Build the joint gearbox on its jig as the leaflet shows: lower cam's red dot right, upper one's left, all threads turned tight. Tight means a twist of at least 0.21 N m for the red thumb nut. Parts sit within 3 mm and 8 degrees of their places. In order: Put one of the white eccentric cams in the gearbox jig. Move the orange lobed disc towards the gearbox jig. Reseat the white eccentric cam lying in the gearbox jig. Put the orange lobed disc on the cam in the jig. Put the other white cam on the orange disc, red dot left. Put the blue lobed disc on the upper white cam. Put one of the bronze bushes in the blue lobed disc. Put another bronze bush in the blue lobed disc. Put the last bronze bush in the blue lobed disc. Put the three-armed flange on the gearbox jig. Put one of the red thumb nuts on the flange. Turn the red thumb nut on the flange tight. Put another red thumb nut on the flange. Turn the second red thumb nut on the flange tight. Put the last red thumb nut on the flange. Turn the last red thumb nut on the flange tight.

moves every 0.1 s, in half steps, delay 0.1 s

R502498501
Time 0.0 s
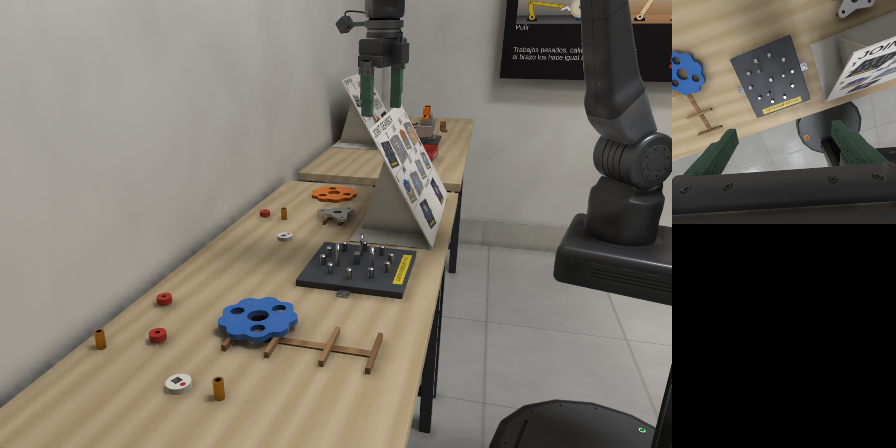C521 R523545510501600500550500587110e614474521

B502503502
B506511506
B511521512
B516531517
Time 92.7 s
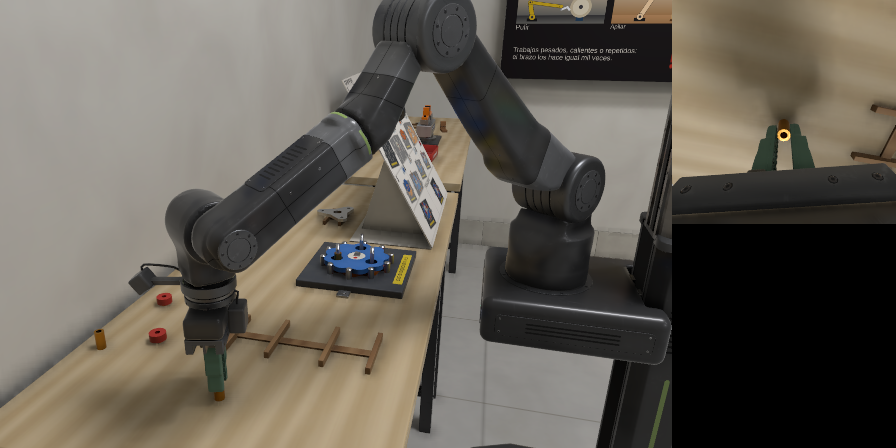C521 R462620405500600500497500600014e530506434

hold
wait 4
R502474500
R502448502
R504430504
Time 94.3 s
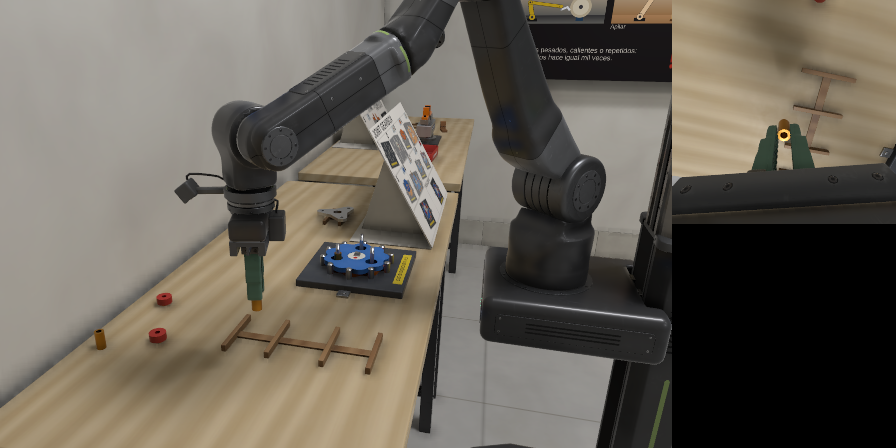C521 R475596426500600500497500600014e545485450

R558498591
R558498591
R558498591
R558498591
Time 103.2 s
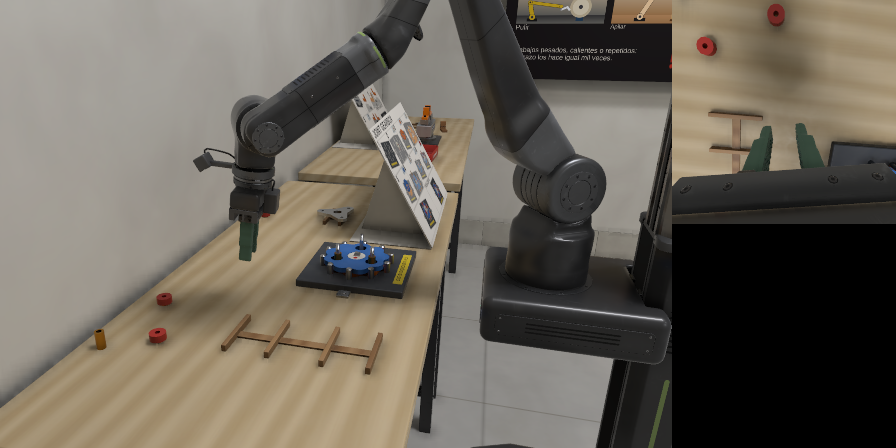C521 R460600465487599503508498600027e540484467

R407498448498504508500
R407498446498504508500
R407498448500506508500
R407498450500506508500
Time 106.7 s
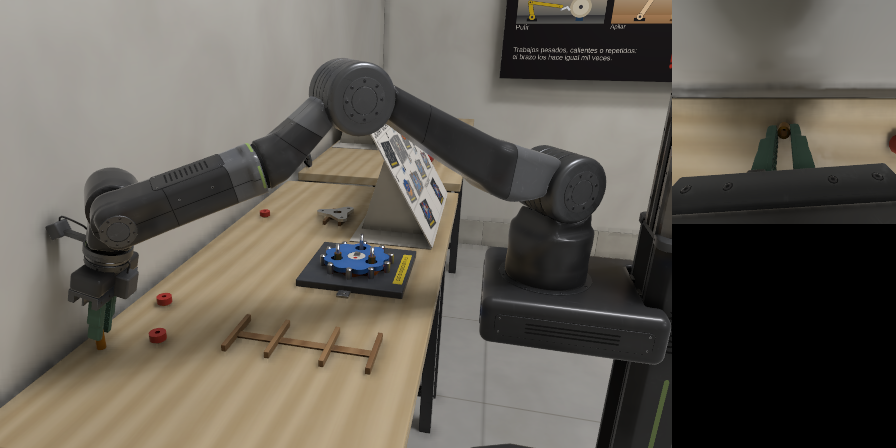C521 R408619435475597504517500599014e508529448

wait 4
R502472502
R504444502
R508424504500502500500
R514418510500504500500
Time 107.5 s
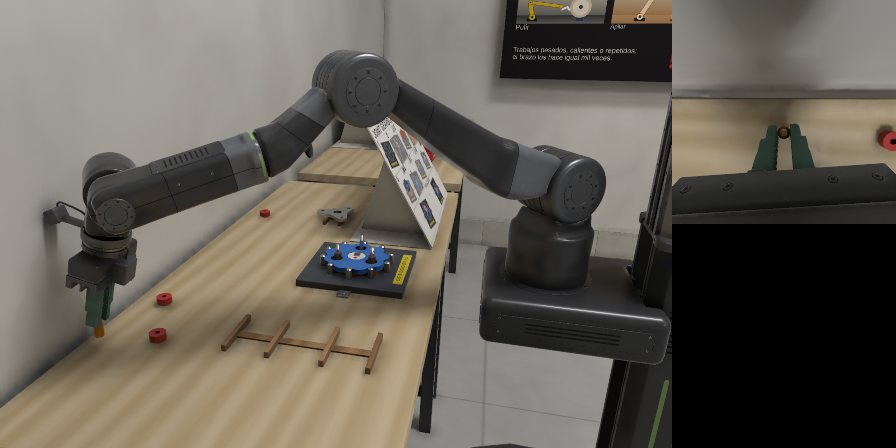C521 R408612435475597504517500599014e509526449

R532422525498510498500
R555434541498518498500
R573458555498526496500
R585480563498530496500
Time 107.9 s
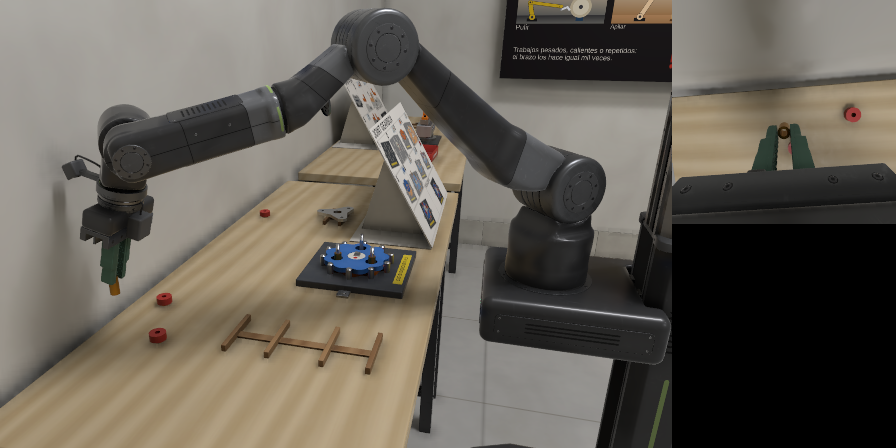C521 R417597442476597506527501596014e516512453

R591494568498532496500
R593498568500532496500
R593498568500532496500
R593498568500532496500
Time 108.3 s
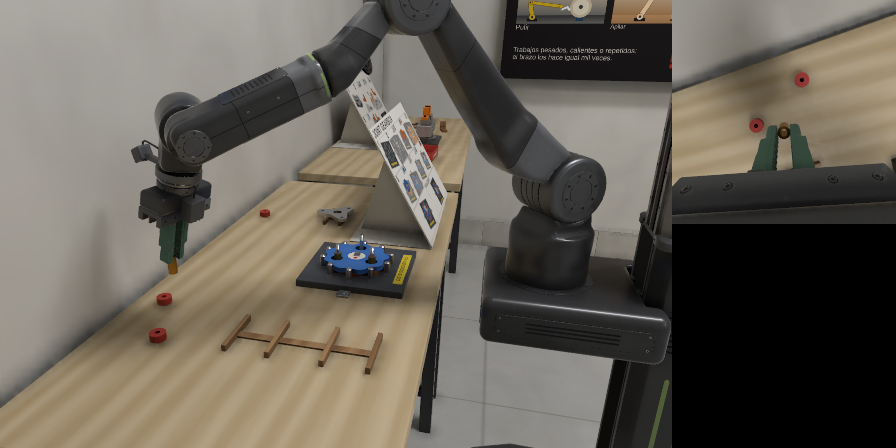C521 R436596456480598510550501587014e527496460

R593498568500532498500
R591498568500532498500
R591498568500532498500
R591498568500532498500
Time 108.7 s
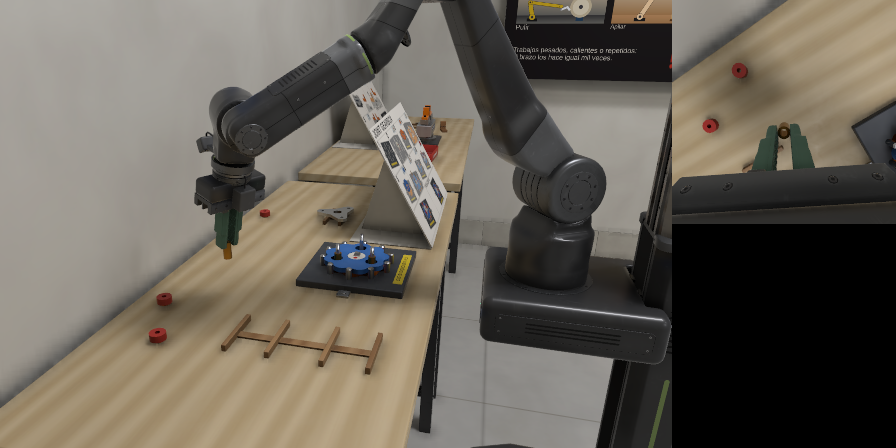C521 R456596472485598514569501572014e538485467

R593498568502532498500
R593498568502532498500
R591498568502532500500
R591498568502532500500
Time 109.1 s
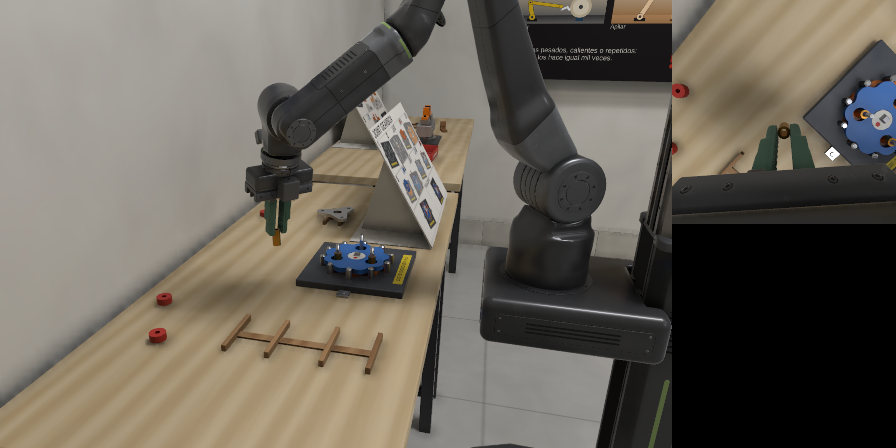C521 R476596487489598518585500553014e549477473

R593498568504532500500
R593498568504532500500
R591498568504532500500
R589500566504532502500
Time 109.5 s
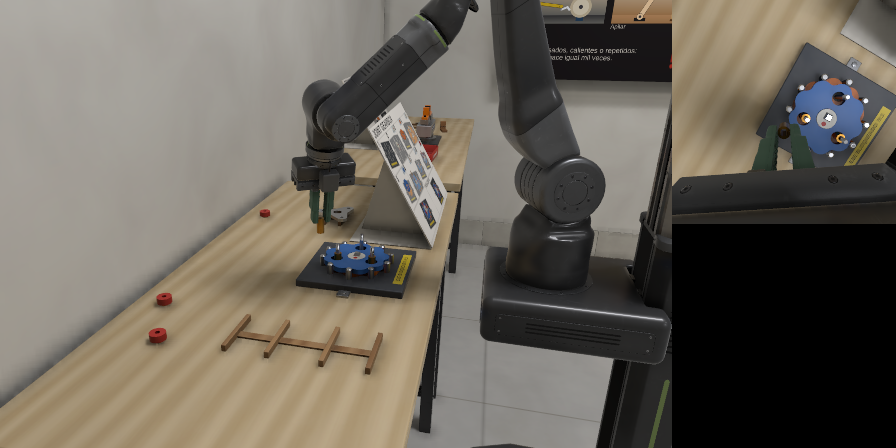C521 R496595502494597522595499531014e560472479

R587504565504530502500
R579510557504526500500
R551524537502516500500
R520532516502508500500
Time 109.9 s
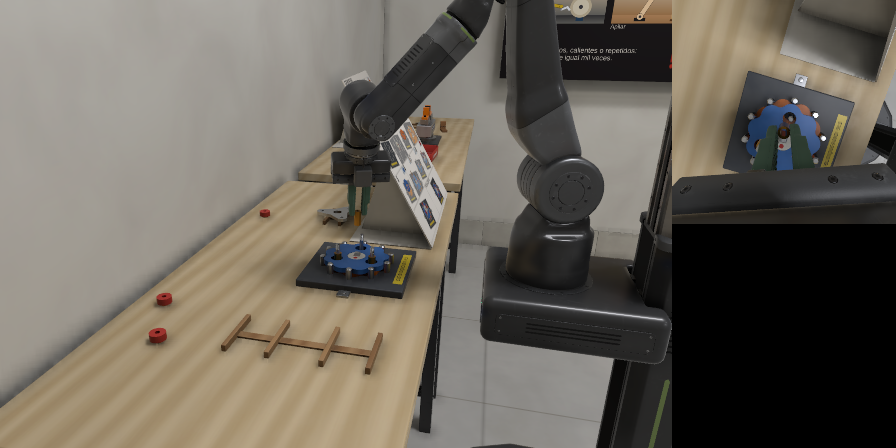C521 R513597515497597525599500510014e569468484

R506522504
hold
hold
hold
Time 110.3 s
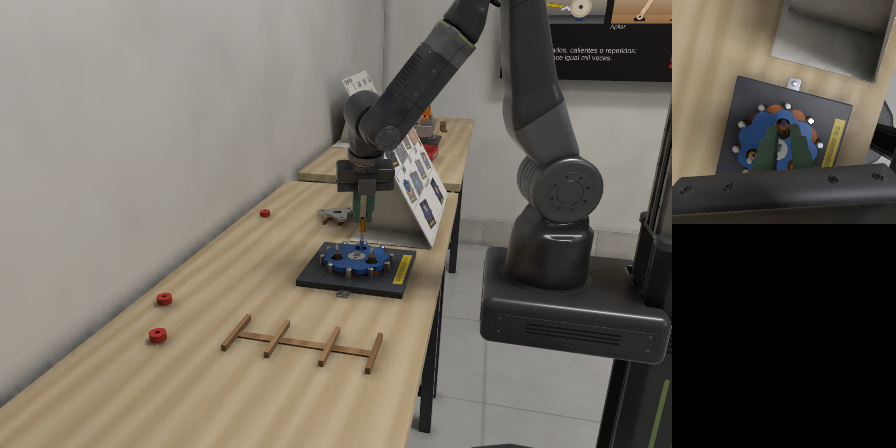C521 R515601516498597526600500508014e565469485

hold
hold
R500500500
R498502498
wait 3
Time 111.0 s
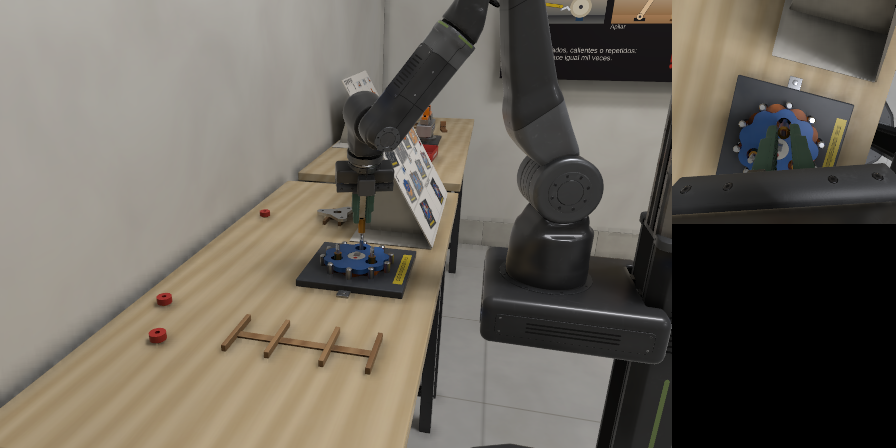C521 R514602516498597526600500508014e565470485

R502502500
R502506500
R502508500
R502510500
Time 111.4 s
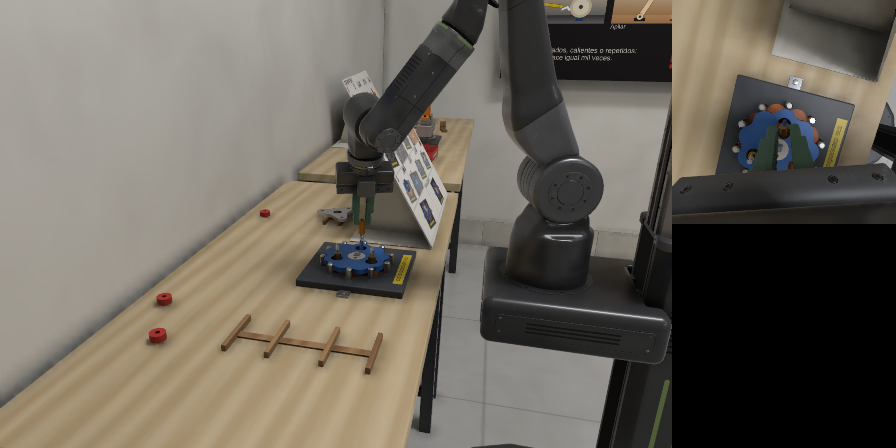C521 R514603516498597526600500508014e564470485

R502510500
R502510500
R502510500
R502510500
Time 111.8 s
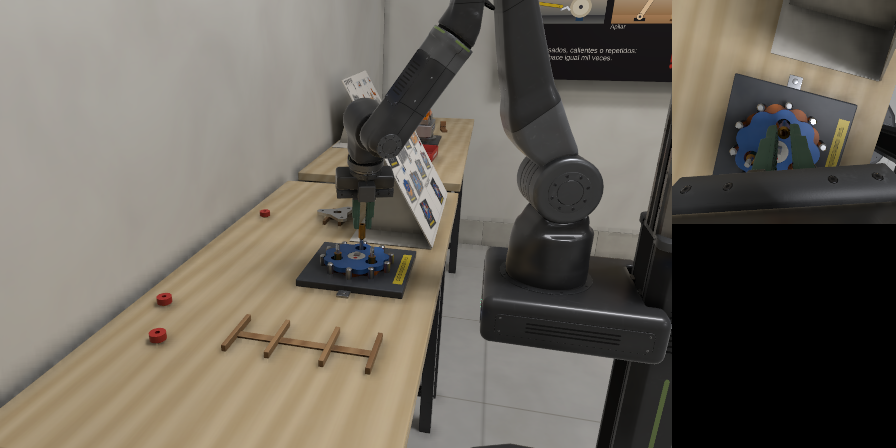C521 R514605516498597526600500508014e562471485

R500510500
R502510500
R502508500
R502508500
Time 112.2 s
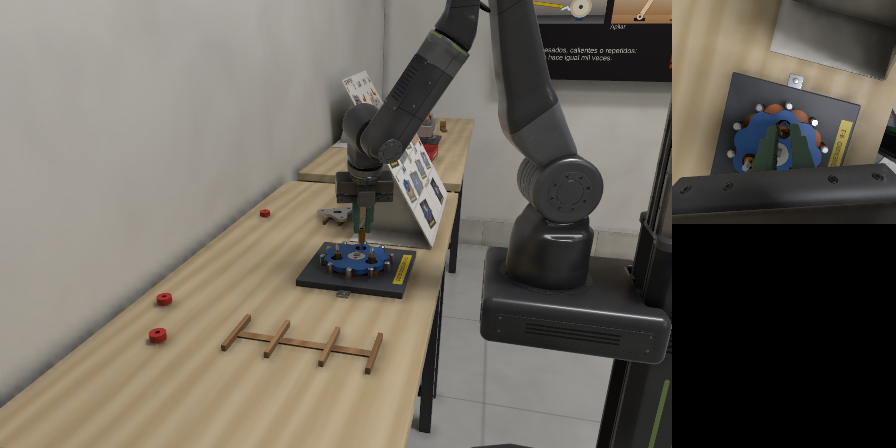C521 R514607516498597526600500508014e559472485

R502510500
R502510500
R502510500
R502510500
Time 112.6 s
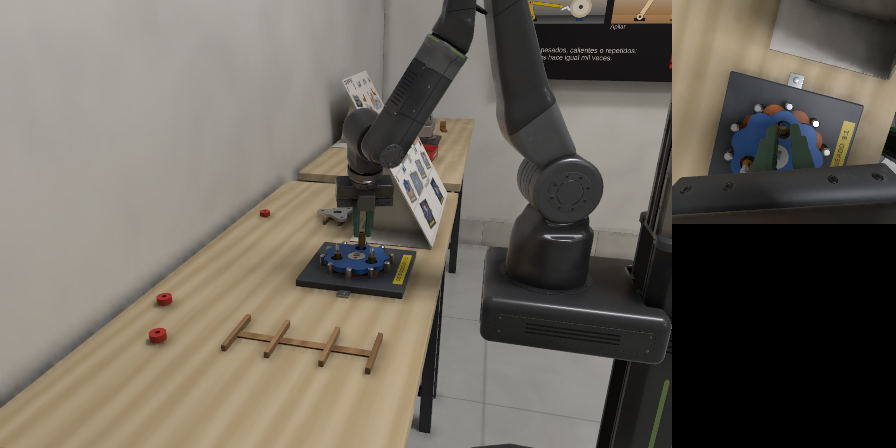C521 R514610516498597526600500508014e557473485

R502510500
R502510500
R502510500
R502508500
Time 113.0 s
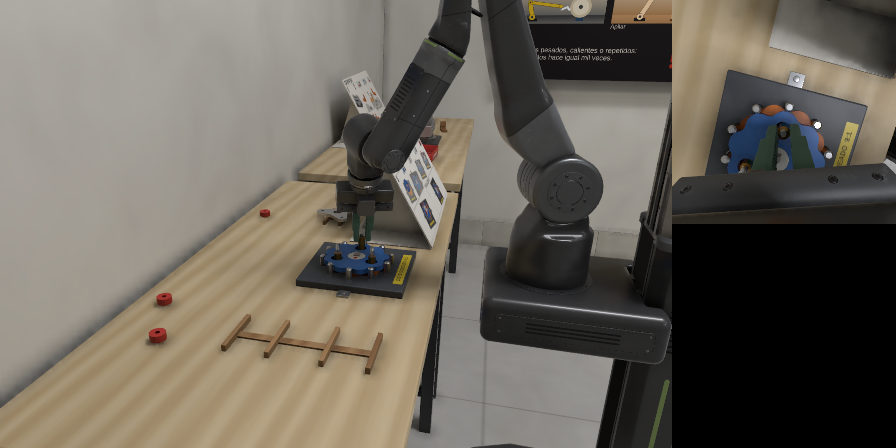C521 R514612516498597526600500508014e554474486

R502508500
R502510500
R502510500
R502510500
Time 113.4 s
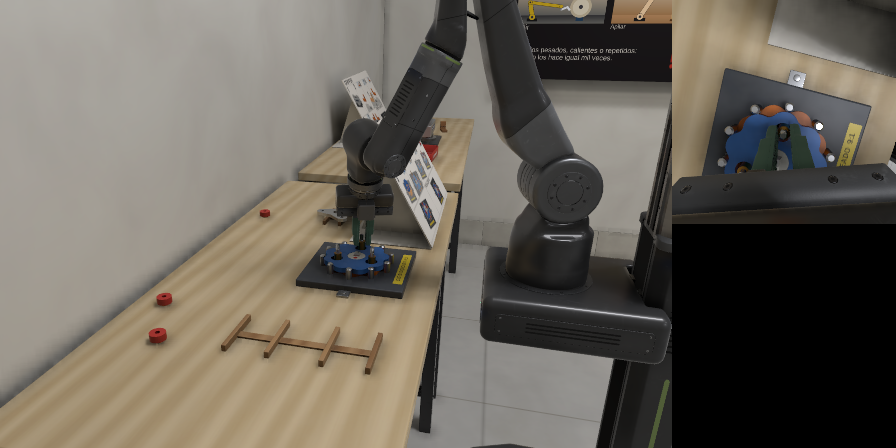C521 R514614516498597526600500508014e552475486

R502508500
hold
R502498500
hold
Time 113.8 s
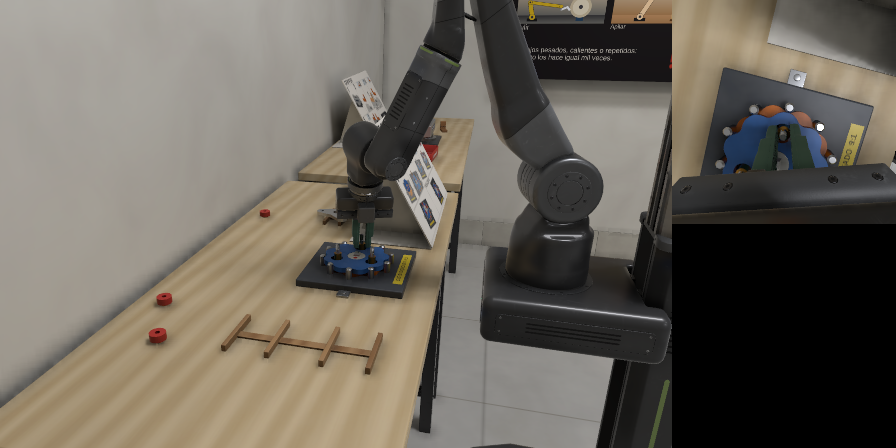C521 R514615516498596526600500508014e550476486

hold
R502500500
hold
hold
R502500500500500500510
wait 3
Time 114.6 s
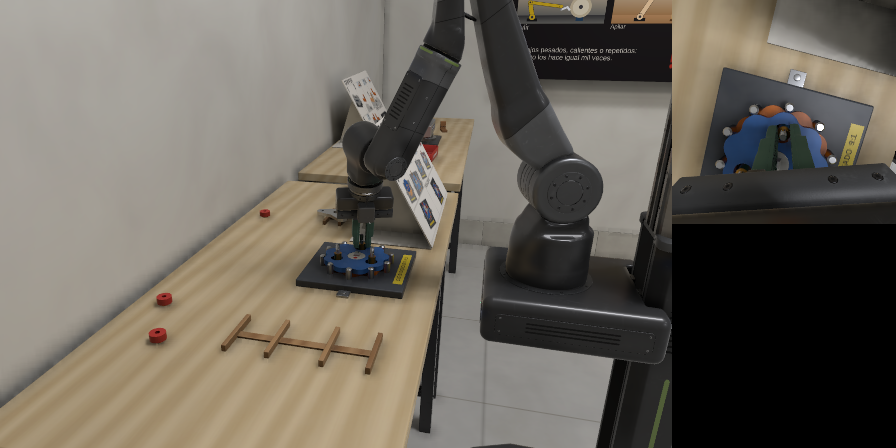C521 R514615516498597526600500508014e551476486

hold
R500498500
R500486500
R502464500
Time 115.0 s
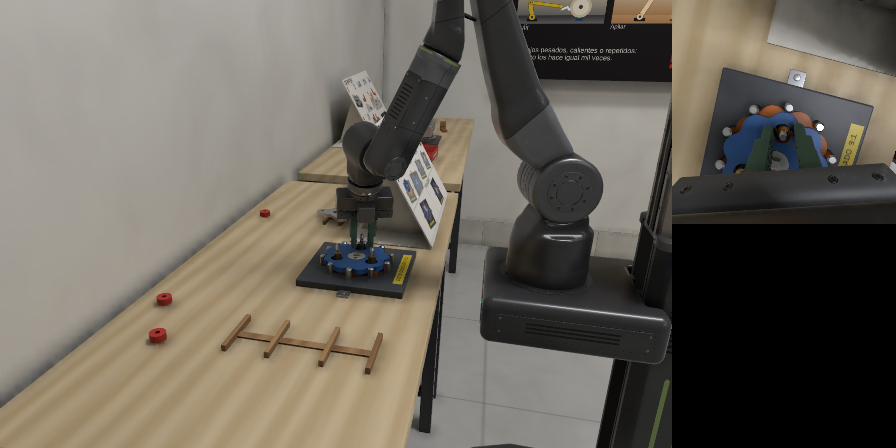C521 R514615516498597526600500508024e550476486

R498442504
R486428510
R466436525
R437462543500500500500
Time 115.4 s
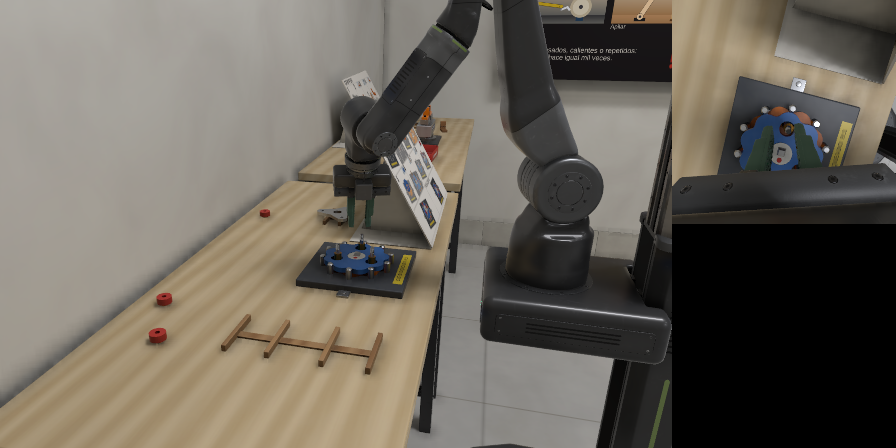C521 R512602518498597526600500508024e562471486

R415488557
R409498564
R413500565500500500504
R419500569500502502500
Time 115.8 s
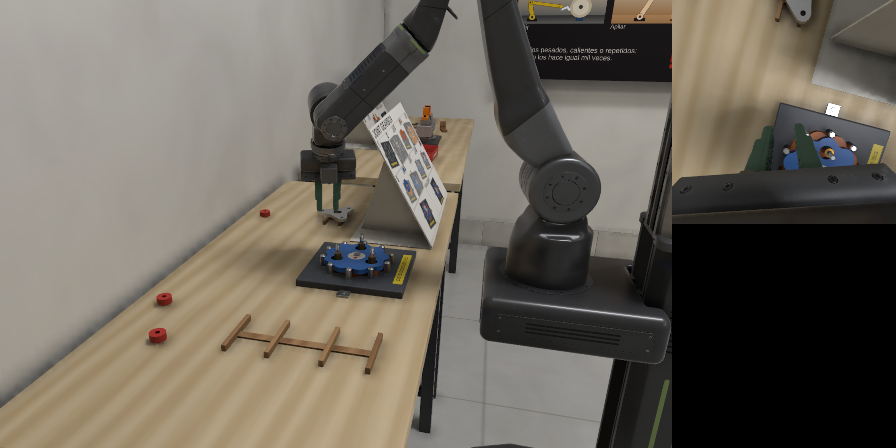C521 R494599530498597525600500508024e554474490

R439500579496506502519
R474498592490512502500
R508498600488518504518
R532498599486520504500
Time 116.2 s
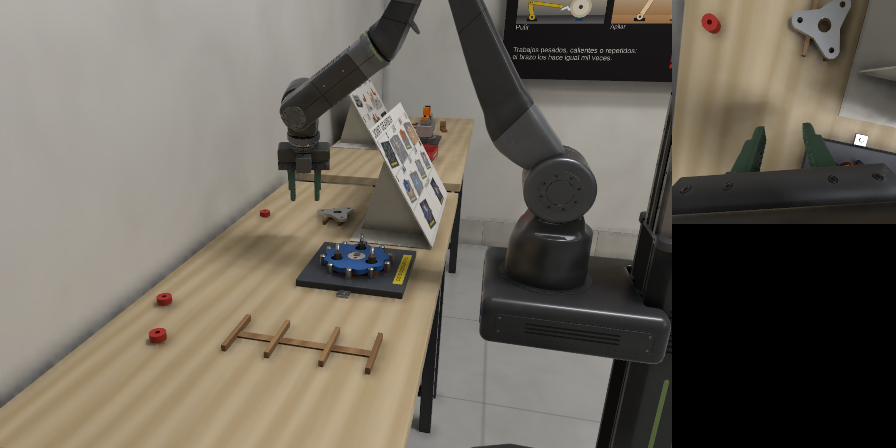C521 R483599549499598520600501501053e544481500

R544498597484520502518
R548500597484520502500
R546508593486520500515
R543524585486520500500
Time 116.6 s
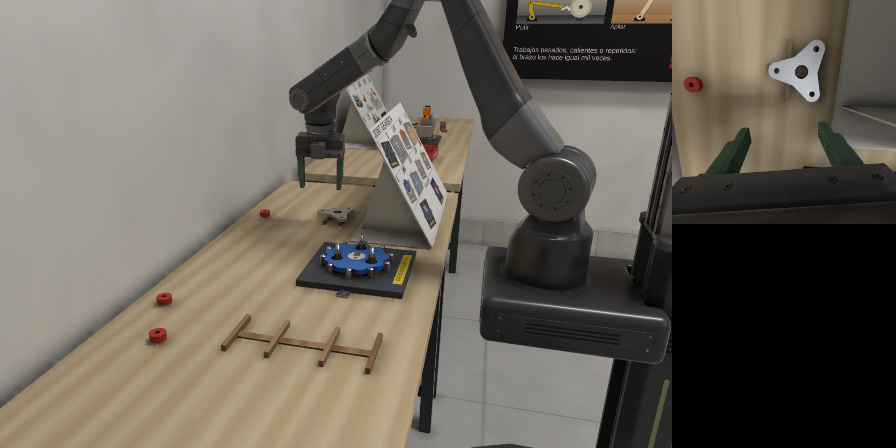C521 R492600570499600508599502486089e545483514

R535546567488518500504
R523566544494510500500
R512570522498504500500
R504558508500502500500
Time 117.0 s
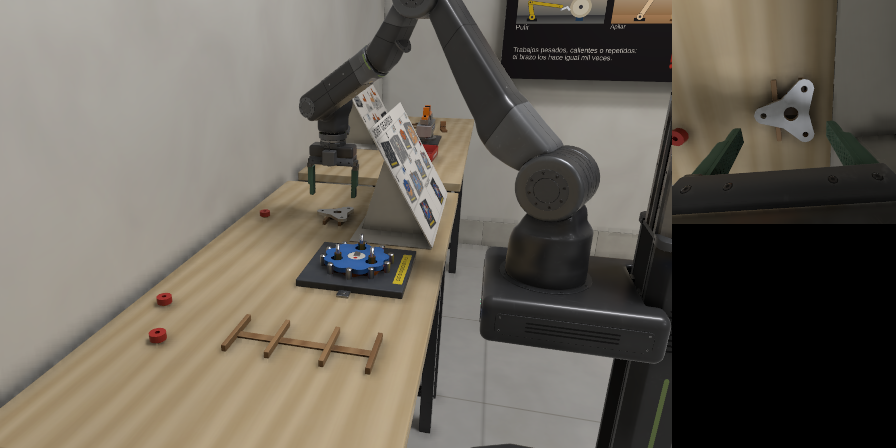C521 R498612584500600500597500475098e543491528

R502536500
R502514498
R502502498500500500500
R502498498
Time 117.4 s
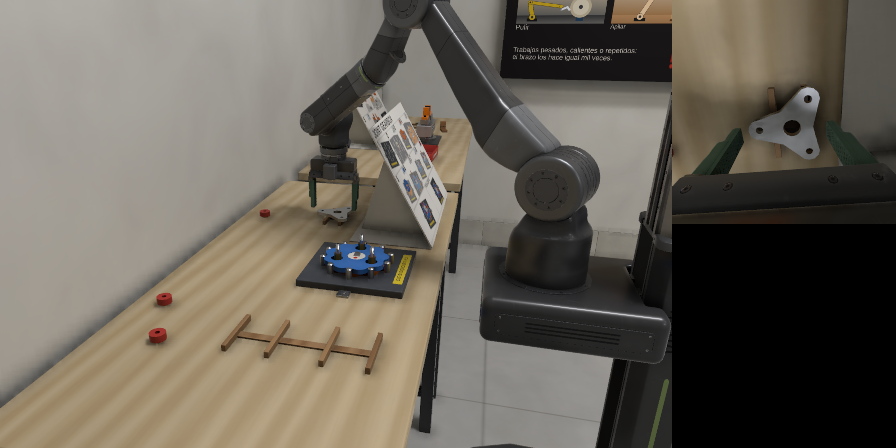C521 R499618584500600500597500475098e540495531

hold
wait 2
R502496496
hold
R500498496
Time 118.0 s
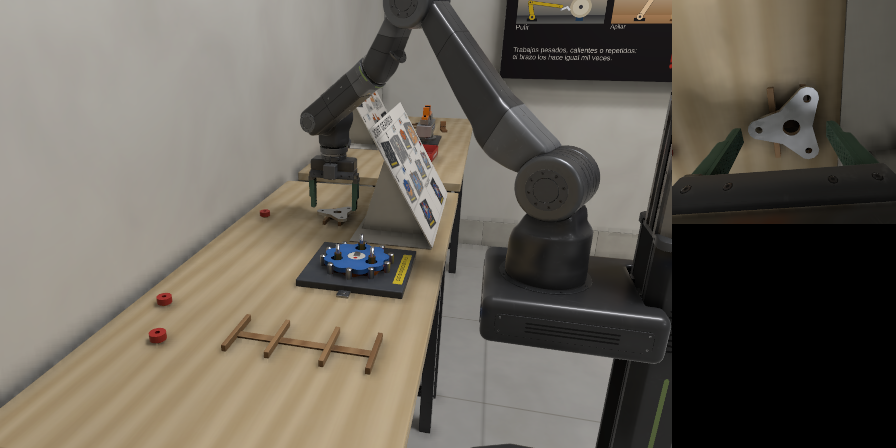C521 R499618584500600500597500475098e540495531

hold
hold
R500506500
R496516500
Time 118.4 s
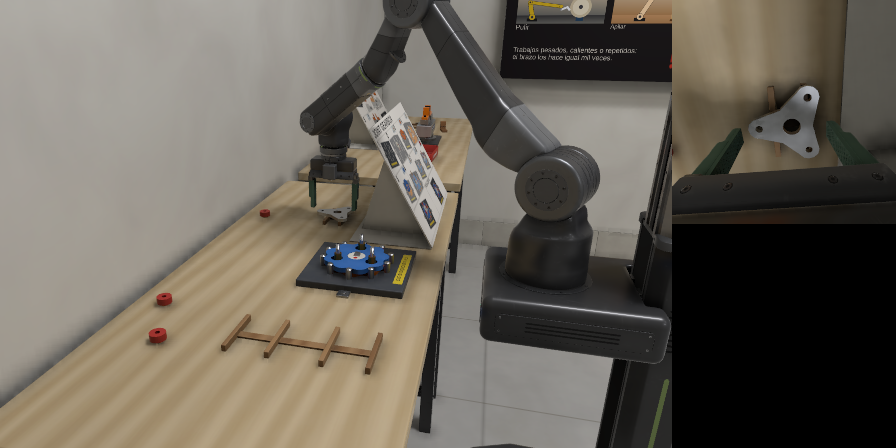C521 R498618584500600500597500475098e540495531

R496518500
R500512500
R502506498
hold
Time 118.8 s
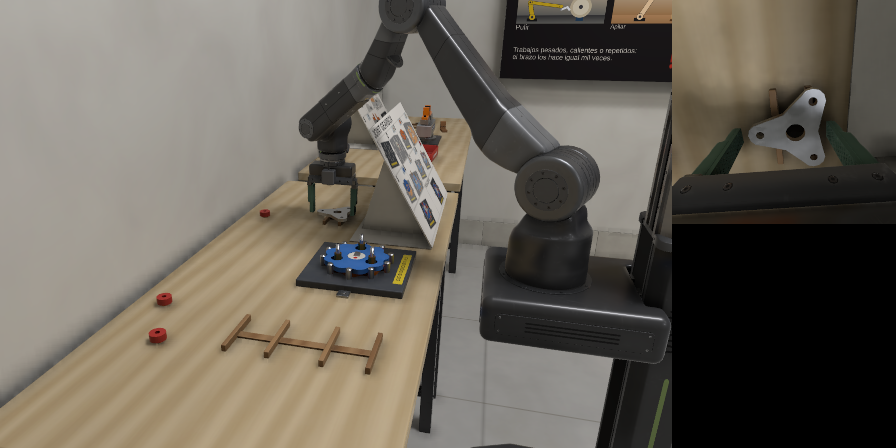C521 R498622584500600500597500475098e538497533

hold
R502498498500500500472
hold
hold
hold
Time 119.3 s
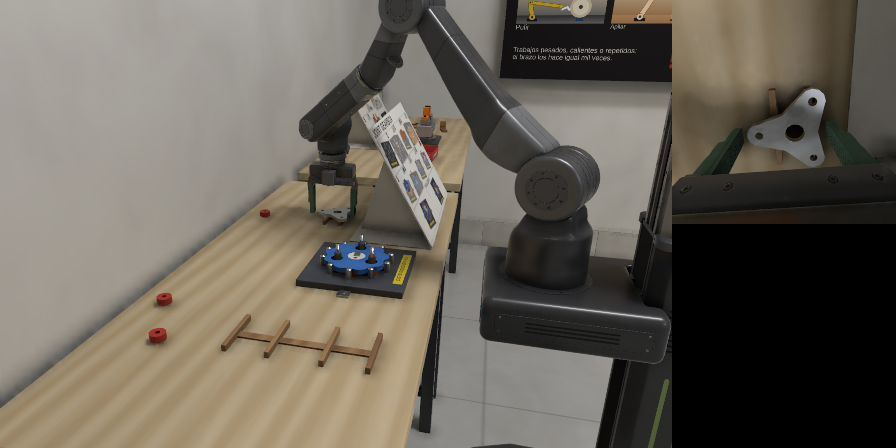C521 R498622584500600500597500475085e538498533

hold
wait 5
R500474498
R500448498
R498426492
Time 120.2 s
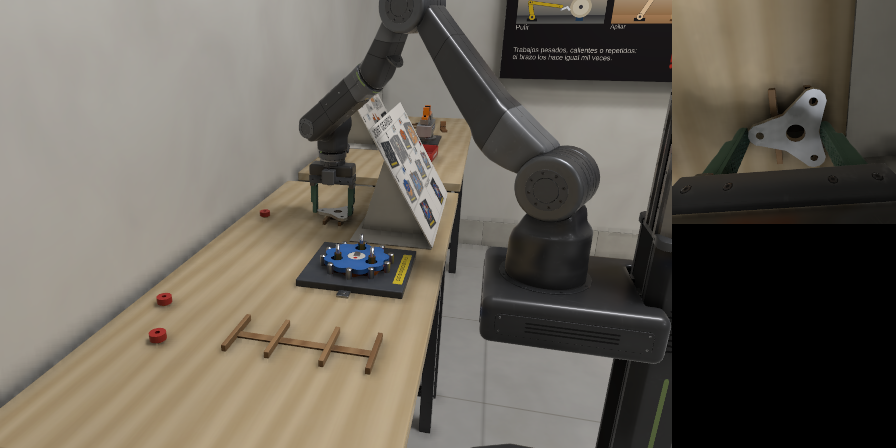C521 R498620584500600500597500475083e539497532

R494418482
R485420462
R477428442
R467442423
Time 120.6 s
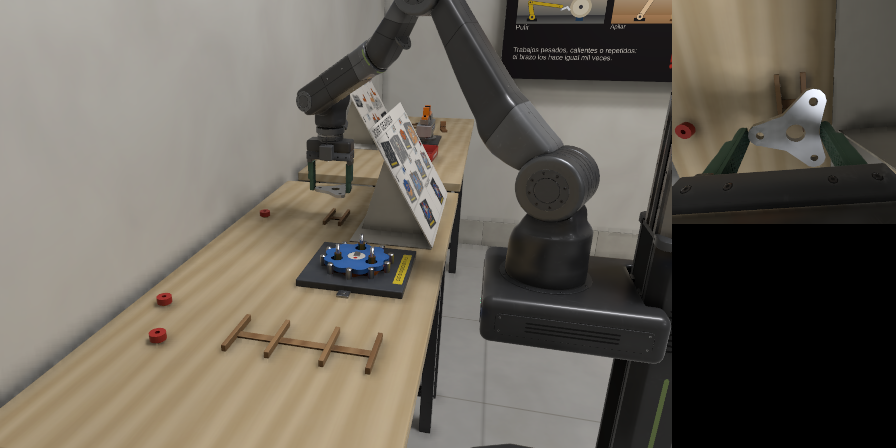C521 R496604580500600500597500475083e544489525

R460456411
R460464405
R464468405500498500500
R478478400500492500500
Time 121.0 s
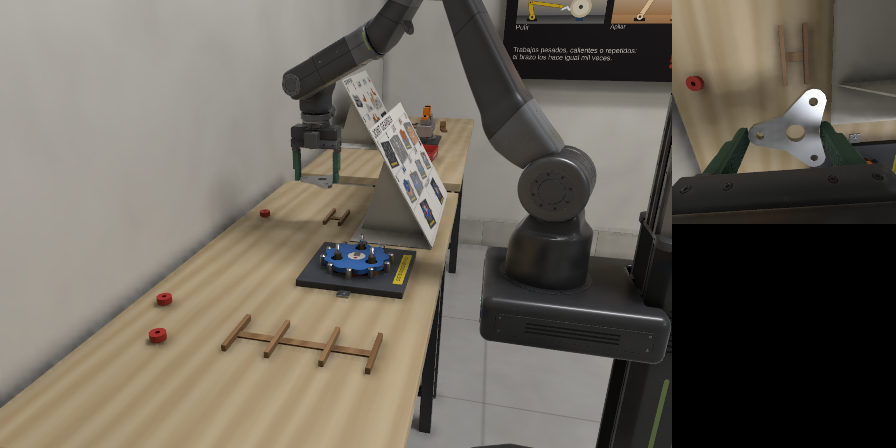C521 R488594562500600500597500475083e546482513

R496488396498486500500
R522502398498480500500
R542514403500474500500
R554522409500470500500
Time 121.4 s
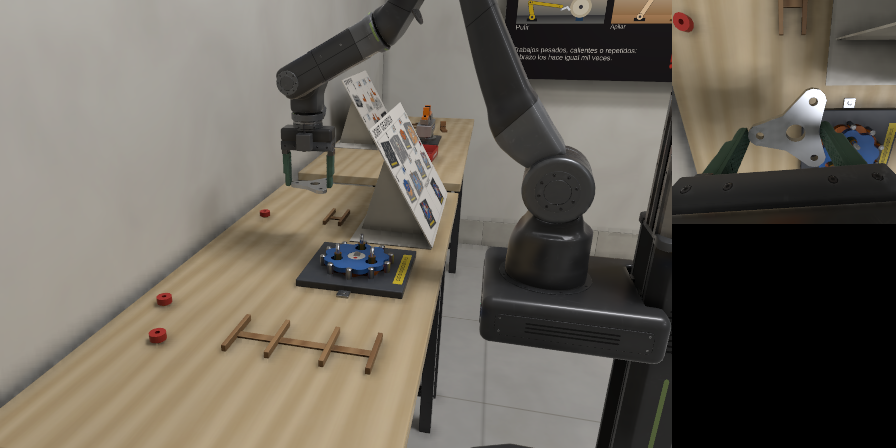C521 R487591540500600500599500484083e550477501

R556524411498468500500
R558524411498468500500
R556524411498470500500
R553528417498472500500
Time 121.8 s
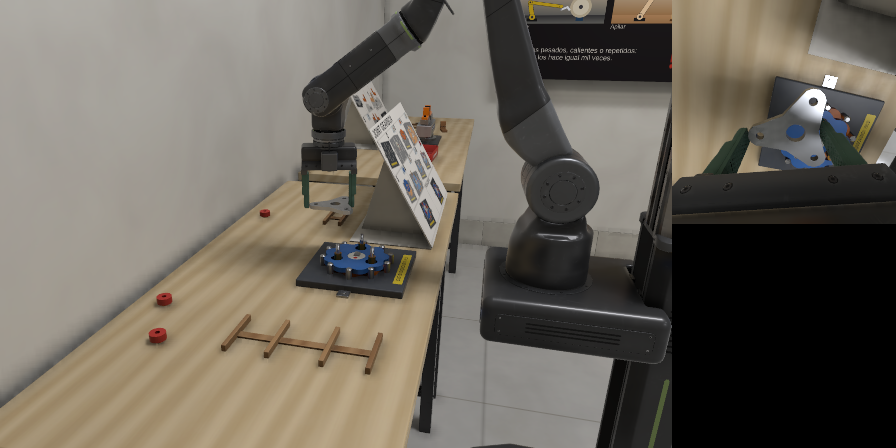C521 R499597520500600500600500508083e558473492

R547534429500476500500
R529538457500486500500
R514536482498494500500
R504522496
